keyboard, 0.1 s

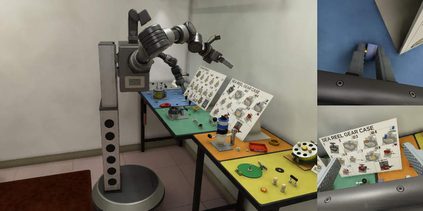R 343 206 1253, 80 50 33, 33 9 -94, 110. L 250 621 2130, 40 91 -15, -35 0 -94, 19. Base. Camera 642, 1 34 94, 100 -2 0

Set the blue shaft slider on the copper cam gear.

L> r12 s2 x19
